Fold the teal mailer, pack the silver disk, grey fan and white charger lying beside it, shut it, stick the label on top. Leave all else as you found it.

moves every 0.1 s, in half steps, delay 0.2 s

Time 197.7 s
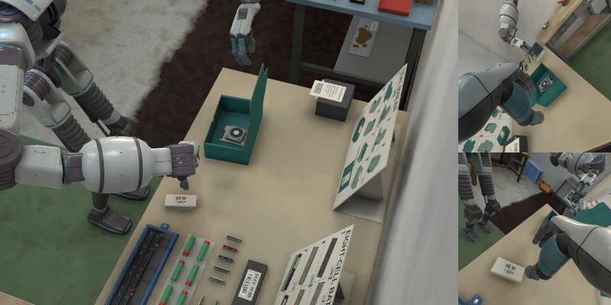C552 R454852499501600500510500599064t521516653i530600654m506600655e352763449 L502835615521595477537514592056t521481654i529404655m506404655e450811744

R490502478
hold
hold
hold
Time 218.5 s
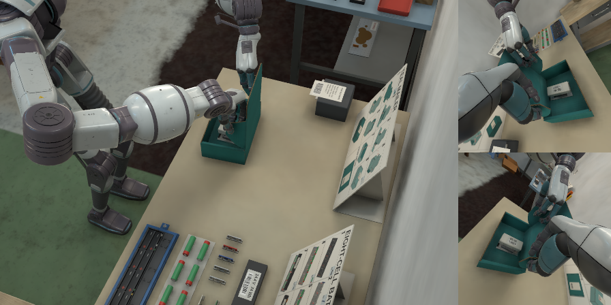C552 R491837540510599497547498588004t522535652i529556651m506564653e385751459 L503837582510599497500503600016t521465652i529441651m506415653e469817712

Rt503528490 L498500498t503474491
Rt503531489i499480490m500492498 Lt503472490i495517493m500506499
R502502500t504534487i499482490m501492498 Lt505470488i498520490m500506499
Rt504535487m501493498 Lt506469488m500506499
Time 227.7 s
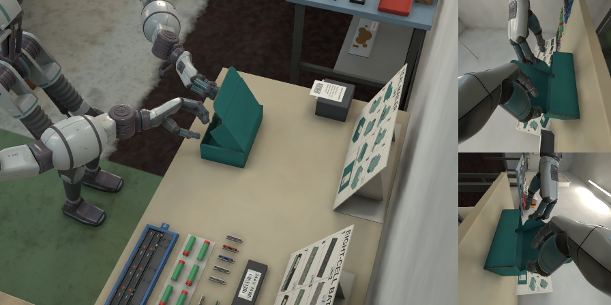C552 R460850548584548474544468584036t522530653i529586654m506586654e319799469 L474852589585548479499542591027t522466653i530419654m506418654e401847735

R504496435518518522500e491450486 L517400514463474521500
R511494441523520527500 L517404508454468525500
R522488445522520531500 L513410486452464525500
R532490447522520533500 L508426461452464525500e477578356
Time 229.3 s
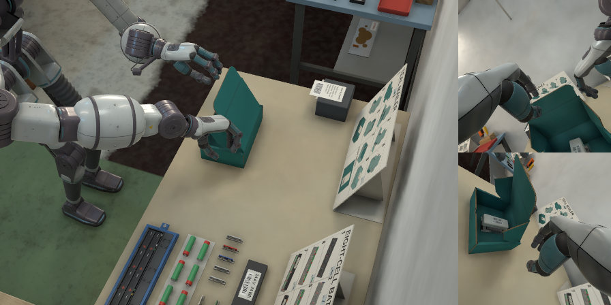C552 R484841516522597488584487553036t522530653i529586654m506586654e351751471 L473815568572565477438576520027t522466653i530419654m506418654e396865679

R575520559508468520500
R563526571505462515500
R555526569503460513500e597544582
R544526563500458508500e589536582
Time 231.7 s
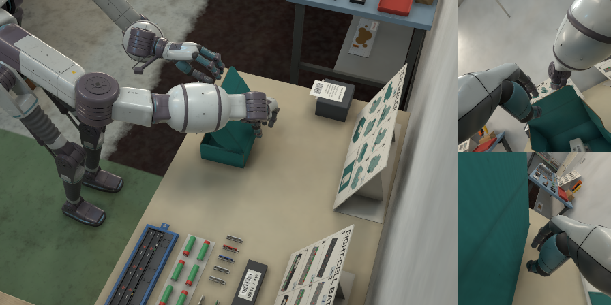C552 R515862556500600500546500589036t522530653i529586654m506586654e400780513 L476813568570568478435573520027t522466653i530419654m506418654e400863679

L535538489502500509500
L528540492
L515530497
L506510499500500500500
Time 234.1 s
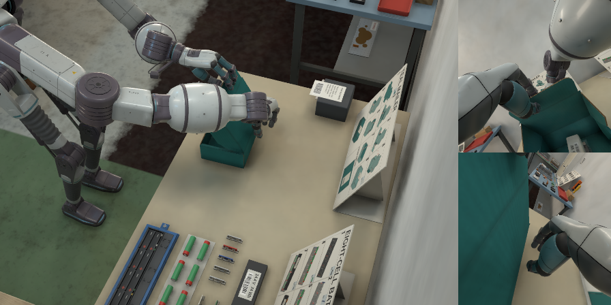C552 R515863556500600500546500589036t522530653i529586654m506586654e400780513 L486821565563575481428566522004t521457653i530432655m506432654e406859676

Lt501488496i500508497m501504498
Lt503475490i499516492m501508495
Lt504465484i499522488m501512493
L498498500
L498498500i500523489m501512494
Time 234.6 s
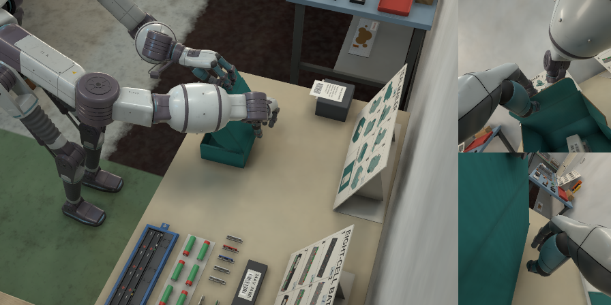C552 R515863556500600500546500589036t522530653i529586654m506586654e400780513 L486821565563575481428566522000t522453653i530436654m506435654e406859676

hold
hold
hold
hold
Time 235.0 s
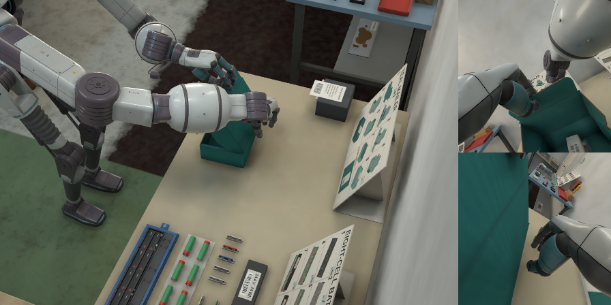C552 R515863556500600500546500589036t522530653i529586654m506586654e400780513 L486821565563575481428566522000t521452652i528436654m506435654e406859676

hold
R498502502 L494502501499500496500
R493508503 L483510504497500487500
R489512502 L476516507496500483500e473518531
R489512502 L474518507496500483500e471518533
R489510502 L476520507495500485500e469518530
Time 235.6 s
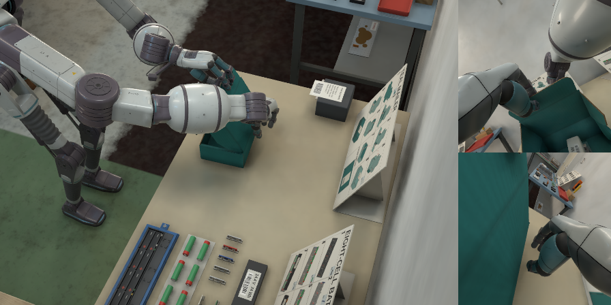C552 R514864557500600500546500589036t522530653i529586654m506586654e399780513 L484822565568571480432571521000t521452652i528435654m506435654e404860678

R489510504 L476520507495500485500e467518528
R487508503 L482518506492500478500e467518530
R487506503 L489516504490500469500e467518532
R489504504 L491516502489500465500e467516532
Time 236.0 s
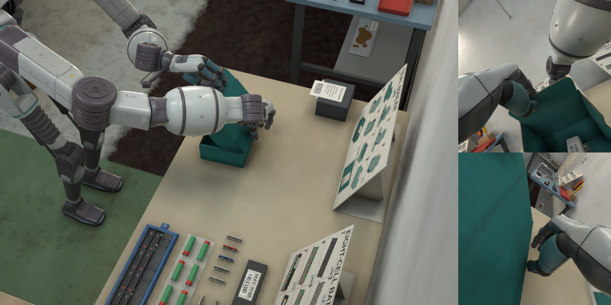C552 R512866557500600500546500589036t522530653i529586654m506586654e398781511 L479825567576561477441579518000t521452652i528436654m506435654e398864684

L493516503489500463500e469512528
L496518501488500461500e477508524
L498518500488500461500e490504520
Rt502500501 L500520500489500463500e501498515
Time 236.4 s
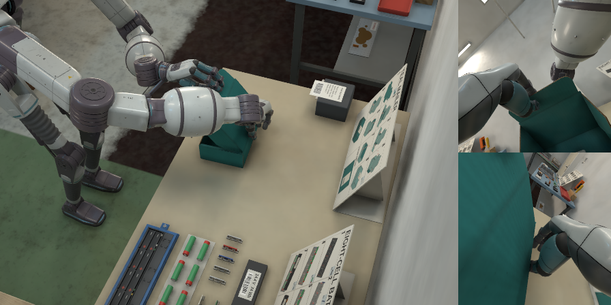C552 R510867558500600500546500589035t520530653i529586654m506586654e396781509 L477827567588539473463592511000t521452652i528435654m506435654e391867691

L504520499491500467500e510494510
R500502500500500500500 L505520497493500476500
Rt503500500 L505522497497500487500m501514493
R500502502 L505524497
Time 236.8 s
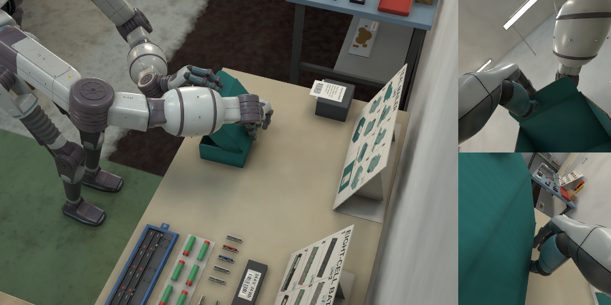C552 R510867558500600500546500589036t520529654i529586654m506586654e396781509 L476829568595514471487599504000t521452652i528435654m506434655e390867694

Rt504500500 L505526497
L507528497
Rt505500500 L509528496t505469486m499515492
Rt506501500 L513528495500500498500
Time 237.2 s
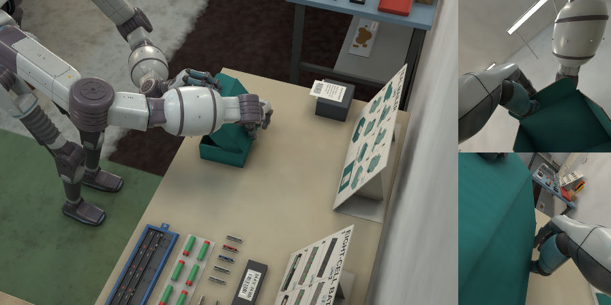C552 R510867558500600500546500589036t519529653i529586654m506586654e396781509 L475832568595510471491600502000t521451652i528435654m508434655e391867695

L513528495499500494500
L513530495495500485500
Rt507500500 L513534497491500474500m500513493
L513534495492498470500
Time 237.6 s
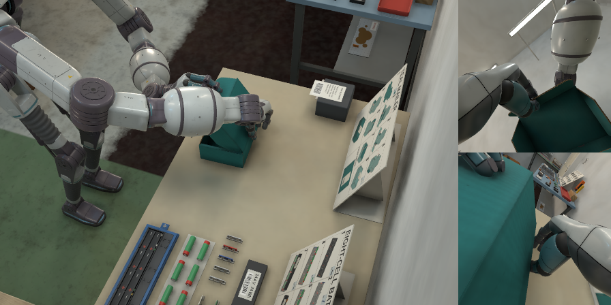C552 R510867558500600500545500589036t520530653i529586654m506586654e397781509 L476836568596502471498600500000t521453652i528435654m506435654e392867695

L515530495495498476500
L515522495497500487500t505466484m502512494
Rt507500501 L513516497499500496500
hold
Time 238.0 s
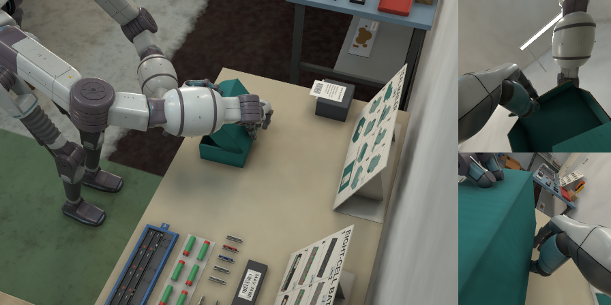C552 R510867558500600500545500589035t520530653i529586654m506586654e397781509 L476839567594483471517598495000t520453652i528435654m504434654e396865692

hold
Rt508500500
L511510496t502482494i501512495m501506497
L513508497t500501500i500501500m500501500
L513510497i499500500m500499500
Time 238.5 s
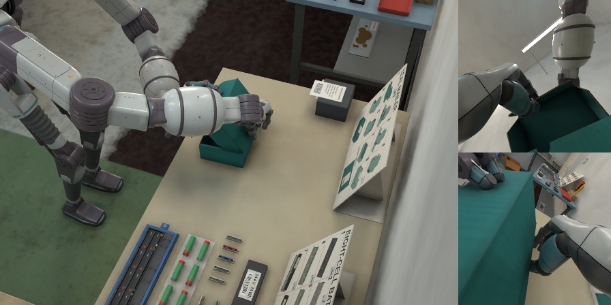C552 R510866558500600500545500589036t520530653i529586654m506586654e397782509 L477839567594480471519598494000t521453652i528435654m505434654e397864691

Rt508500500 L513514497501498504500i499500500
L511518496t500500499i500501499m500500499
L511520498i500501499
L513520499t500503499i500499498m500499498
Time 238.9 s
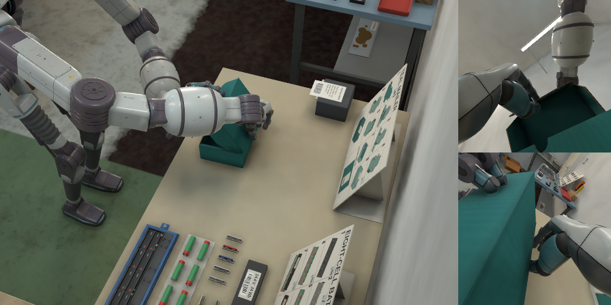C552 R510867557500600500545500589036t522530653i529586654m506586654e397781509 L478840567594481472518598495004t520456653i527431655m505430656e397864690

L513520497t501507500i501492499m501494498
L515522497t501511500i502489498m501491498
Rt505500501 L513518497t501512501i502487498m501489498
L504508499502500511500t500510501i503487498m501490498
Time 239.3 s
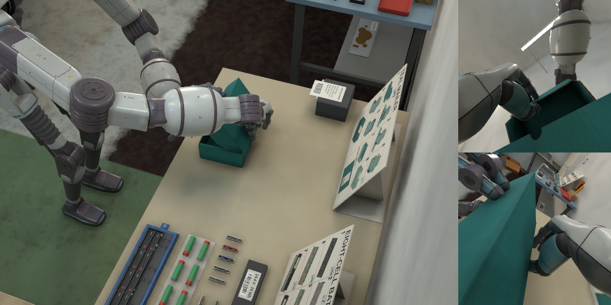C552 R510867558500600500545500589036t523529653i529586654m506586654e397781509 L479844567594481472518598495016t520460652i527425655m505423655e397864688

L491494502507500524500t500504501m501494498
Rt504501500 L480482506511500535500i502495499
L478472508512500539500t500499500i501500500m501501499
Rt502501500 L480466506512500541500i501502501m500503500
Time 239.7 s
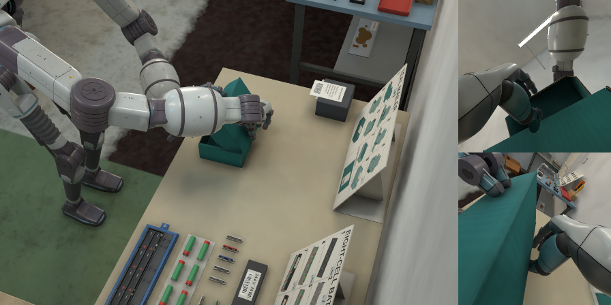C552 R510867557500600500546500589036t523529654i529586654m506586654e397781509 L480845566595490472510599497045t521473653i531407653m506407653e395865690

L487460505512500541500i500504501m500504500e460516506
Rt501501499 L487460503512500541500i499504502m500505501e469514493
Rt500501499 L485460505511500543500i498504501m500505501e475512482
L480466508512500548500i499503501e487508475
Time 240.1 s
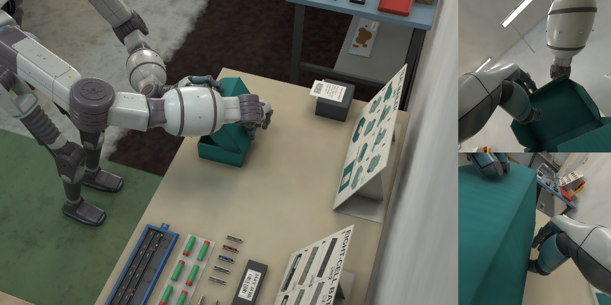C552 R510867558500600500546500589036t524529654i529586654m506586654e396781509 L476840568594521473480598506043t521472653i532408653m506409653e385870694

Rt499501500 L480464506514500548500e507500465
L487464503514500548500i500501500m499500501e530490453
Rt499500500 L498460500514500550500e570472449
Rt499500500 L509456496514500550500e596454445
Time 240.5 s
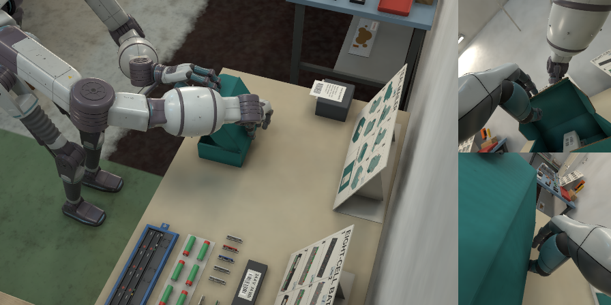C552 R510867558500600500546500589035t523530653i529586654m506586654e396781509 L472833569581554476449584515038t521472653i530412655m506413654e383871689

L516456493516500550500e609440441
L524464491516502550500e616424447
Rt499499500 L535474489516500550500e618412456
L550484484513500546500e609410466
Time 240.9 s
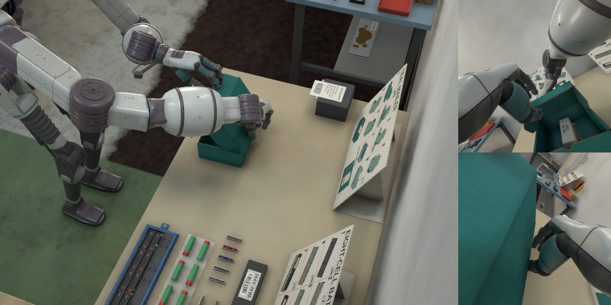C552 R510867558500600500546500589035t522530653i529586654m506586654e396781509 L472825569557581483423559522038t521472653i530413655m506413655e401862678

L566496479511500537500e585422473
L559504484507500526500e555446483
L530502492e524474495
hold
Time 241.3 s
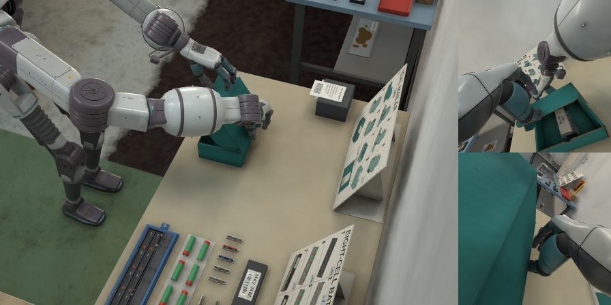C552 R510867558500600500546500589036t521530653i529586654m506586654e396781509 L483823565526596493408527528038t521471653i530413655m506413655e426842669

L498500502
hold
R498500500 L506506499500502500500
R496502499 L515514497500504500500
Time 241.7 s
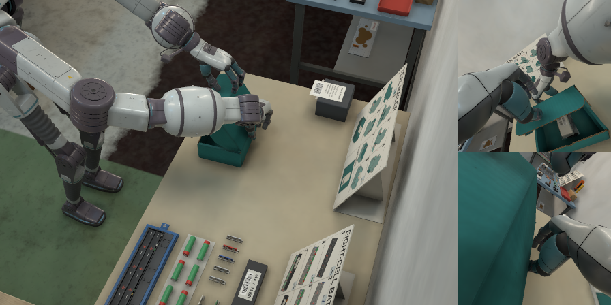C552 R510867558500600500546500589036t521530653i529586654m506586654e396781509 L485823565523597493407524528038t521471653i530413655m506413655e426841669

R496502501 L517518497500504500500
R493500503 L508518500500502502500
R493500503 L500520502501500504500
L496522501501500504500
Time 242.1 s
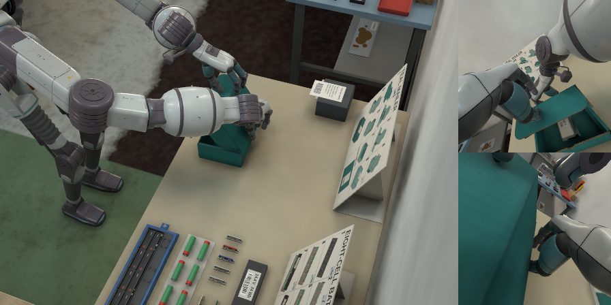C552 R509867558500600500546500589036t521530653i529586654m506586654e396781508 L487825565523597493408524530038t521471653i530413655m506413655e426841670

Rt502500501 L489532502
L476550507
Rt503500501 L474556509t501499500
L485546505498500498500e480522524
